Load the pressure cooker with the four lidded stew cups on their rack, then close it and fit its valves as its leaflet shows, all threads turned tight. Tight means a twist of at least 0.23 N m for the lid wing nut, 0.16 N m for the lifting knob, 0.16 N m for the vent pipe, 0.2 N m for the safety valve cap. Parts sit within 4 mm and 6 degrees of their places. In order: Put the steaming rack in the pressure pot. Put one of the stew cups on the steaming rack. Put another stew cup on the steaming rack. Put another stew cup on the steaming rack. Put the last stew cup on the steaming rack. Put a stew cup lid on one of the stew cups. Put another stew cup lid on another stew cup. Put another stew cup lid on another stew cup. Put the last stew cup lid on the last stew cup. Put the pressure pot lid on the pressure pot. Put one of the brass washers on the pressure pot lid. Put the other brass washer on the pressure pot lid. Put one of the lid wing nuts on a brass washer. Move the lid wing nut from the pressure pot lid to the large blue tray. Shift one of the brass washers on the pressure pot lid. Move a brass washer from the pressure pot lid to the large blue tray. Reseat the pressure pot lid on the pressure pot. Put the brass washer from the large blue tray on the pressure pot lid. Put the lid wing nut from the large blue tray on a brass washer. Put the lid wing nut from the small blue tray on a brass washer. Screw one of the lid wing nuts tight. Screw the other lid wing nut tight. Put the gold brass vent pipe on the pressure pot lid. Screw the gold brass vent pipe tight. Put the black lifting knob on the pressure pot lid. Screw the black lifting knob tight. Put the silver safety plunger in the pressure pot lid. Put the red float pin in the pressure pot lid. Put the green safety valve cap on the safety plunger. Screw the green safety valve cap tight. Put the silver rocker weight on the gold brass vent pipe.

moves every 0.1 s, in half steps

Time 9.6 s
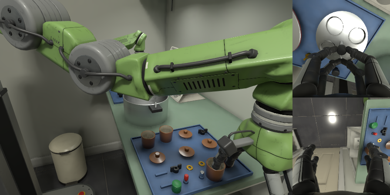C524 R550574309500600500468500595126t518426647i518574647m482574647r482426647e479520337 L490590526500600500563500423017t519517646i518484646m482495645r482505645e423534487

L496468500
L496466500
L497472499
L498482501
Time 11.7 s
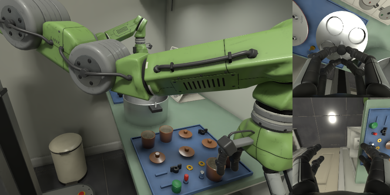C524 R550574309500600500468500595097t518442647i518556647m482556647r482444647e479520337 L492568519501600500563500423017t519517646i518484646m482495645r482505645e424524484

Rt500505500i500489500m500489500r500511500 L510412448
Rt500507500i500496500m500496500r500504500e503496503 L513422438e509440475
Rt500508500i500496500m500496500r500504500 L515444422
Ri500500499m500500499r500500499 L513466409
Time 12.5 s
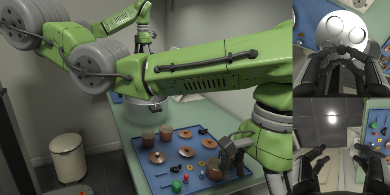C524 R550574309500600500468500595074t518453647i518542647m482542647r482458647e479521337 L496552486500600501564500423016t519517646i518484646m482495645r482505645e424513470

L495498402
Rt500502500 L491500402
L487502403
L484504402
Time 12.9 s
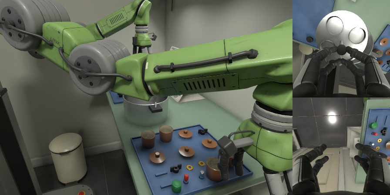C524 R550574309500600500468500595073t518455647i518544646m482544646r482456646e478521337 L495552466500600501564501423016t519517646i518484646m482495645r482505645e421515461

L482506408
L481508415
L482510438
L488508462
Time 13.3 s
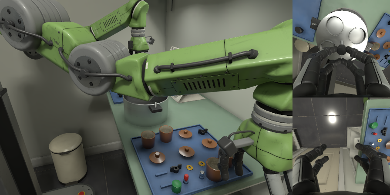C524 R550574309500600500468500595073t518455647i518544646m482544646r482456646e479521337 L492554449500600501564501423016t518517646i518484646m482495645r482505645e419518455

L491506484
L495500493
hold
hold
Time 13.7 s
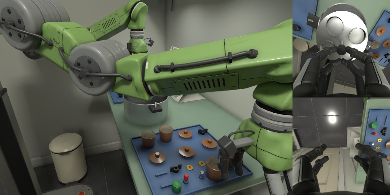C524 R550574309500600500468500595073t518455647i518544646m482544646r482456646e479521337 L491556446500600501564500423016t518517646i518484646m482495645r482505645e418519454

hold
Lt500470484i500542472
hold
hold
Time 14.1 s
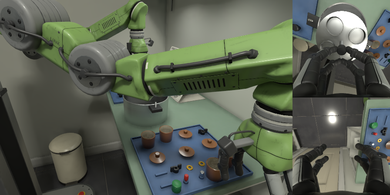C524 R550574309500600500468500595073t518455647i518544646m482544646r482456646e479521337 L491556446500600501564500423016t518517646i518484646m482495645r482505645e418519454

hold
hold
R493494503
R491492504
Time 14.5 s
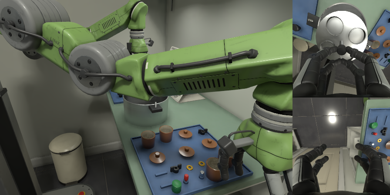C524 R550574309500600500468500595073t518455647i518544646m482544646r482456646e478521337 L491556446500600500564500423016t519517646i518484646m482495645r482505645e418519454

hold
hold
R494498502
hold
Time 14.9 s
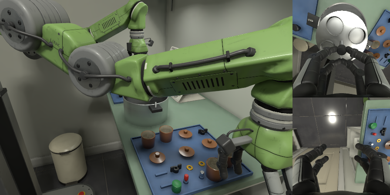C524 R550573310500600500468500595073t518455647i518544646m482544646r482456646e478522337 L491556446500600501564500423016t519517646i518484646m482495645r482505645e418519454

L502500506
L513504514
L522514521499498498500
L519532520e518514507
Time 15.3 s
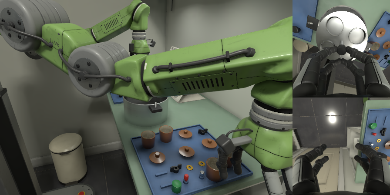C524 R550573310500600500468500595073t518455647i518544646m482544646r482456646e478522337 L494557448500600500564500423016t519517646i518484646m482495645r482505645e421520455

L513550514e509518505
L503560507e499526503
Re502498499 L498564501e498540501
L496566500
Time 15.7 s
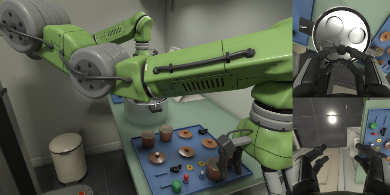C524 R550573310500600500468500595073t518455647i518544646m482544646r482456646e478522337 L496570450500600500565500424016t519517646i518484646m482495645r482505645e421526455

L496566500
L496568502
L496562502
L496548502
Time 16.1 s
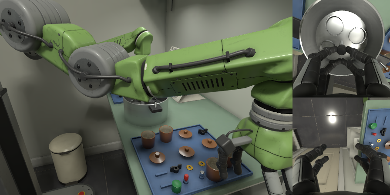C524 R550573310500600500468500595073t518455647i518544646m482544646r482456646e478522337 L496582450500600500565500424016t519517646i518484646m482495645r482505645e420534455

L496530502
L496512500
L496502500
hold
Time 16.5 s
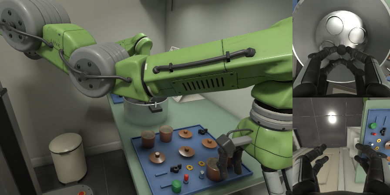C524 R550573310500600500468500595073t518455647i518544646m482544646r482456646e478522337 L496589450501600500565500424016t519517646i518484646m482495645r482505645e419537456

L498496501
hold
hold
hold
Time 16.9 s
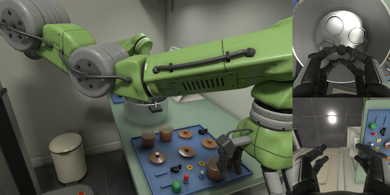C524 R550573310500600500468500595073t518455647i518544646m482544646r482456646e478522337 L496589450501600500565500424016t519517646i518484646m482495645r482505645e419537455

L498498501
L498498501500502500500
L498500501
L500500500
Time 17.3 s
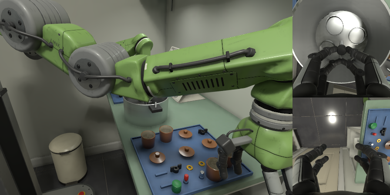C524 R550573310500600500468500595073t518455647i518544646m482544646r482456646e478522337 L496589450500600500564500423016t519517646i518484646m482495645r482505645e419537455

L498502501
L497502499
L496506500
L496508502
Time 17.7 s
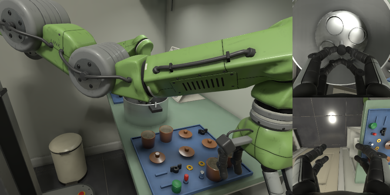C524 R550573310500600500468500595073t518455647i518544646m482544646r482456646e478522337 L497590449500600500564500423016t519517646i518484646m482495645r482505645e419537455

hold
hold
hold
R491488515500502500500 L496502502t500477489i501534481m500530480r500470480
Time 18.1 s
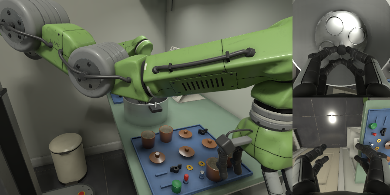C524 R550573310500600500468500595073t518455647i518544646m482544646r482456646e478522337 L497591449500600500564500423016t519517646i518484646m482495645r482505645e419538455

R486480532500506500500 L496500502t500492497i500513495m500511494r500489494
R476482560500512500500 Lt500501500i500500501m500499500r500501500
R468490579500516500500 Lt500501500i500499500
R472496573500516500500 Lt500501500i500499500m500499500r500501500
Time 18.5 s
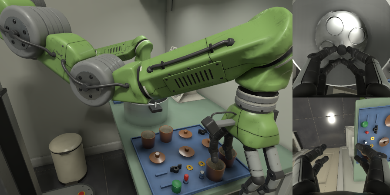C524 R547571318500600500474500596073t518455647i518544646m482544646r482456646e475530343 L496591450501600500564500423020t518519646i518483647m482494646r482506646e419538455

R479498553500512500500 Lt500501500i500498500m500499500r500501500
R482498540501508502500 Lt500505500i500494500m500493500r500507500
R483498538501508502500 Lt500510500i500492500m500484501r500516501
R483498538501508502500 Lt500508500i500494500m500484501r500516501
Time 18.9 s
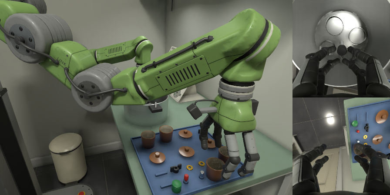C524 R544571329501600500482500598073t518455647i518544646m482544646r482456646e473536348 L496591450500600500564500423031t519525646i518478647m482487646r482513646e419538455

R482498538501508502500 L498496501t500503500i500497500
R476496551501510502500 Lt500498500
R467500580500516500500 L498494501t500496500
R457504608500522500500 L496490502m500499500
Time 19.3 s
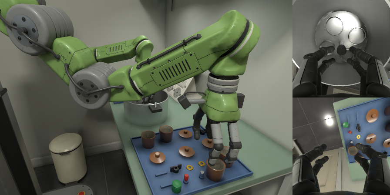C524 R541571338500600500489500599073t518455647i518544646m482544646r482456646e469536354 L497591449500600500564500423036t518528646i518475647m482476647r482524647e419534455

R452506621500526500500 L496474502
R451508625501526502500 L494458507
R453512624501526502500 L489444524500496500500
R454514622503526501500 L477442549500488500500
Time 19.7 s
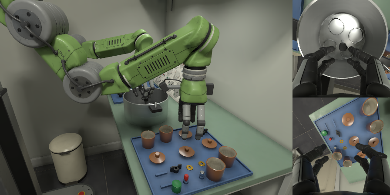C524 R532573365500600499509501600073t518455647i518544646m482544646r482456646e459538365 L496583451500600500565500424034t518525646i518475647m482475647r482525647e418527456

R454514622502526499500e468518548 L463450581500476500500e478496529
R454516622502526499500e472518547 L451462608500468500500e471508539
R454520617500526500500e476522545 L446470623501464502500e472504540
R460526604501522502500e482530538 L446472628501464502500e474496541
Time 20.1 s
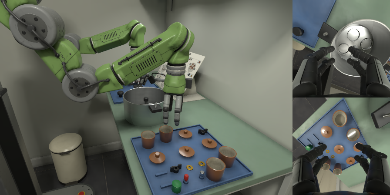C524 R523577390500600499527501596073t518455647i518544646m482544646r482456646e453543375 L488575471501600500578499438034t518525646i518475647m482475647r482525647e412527463

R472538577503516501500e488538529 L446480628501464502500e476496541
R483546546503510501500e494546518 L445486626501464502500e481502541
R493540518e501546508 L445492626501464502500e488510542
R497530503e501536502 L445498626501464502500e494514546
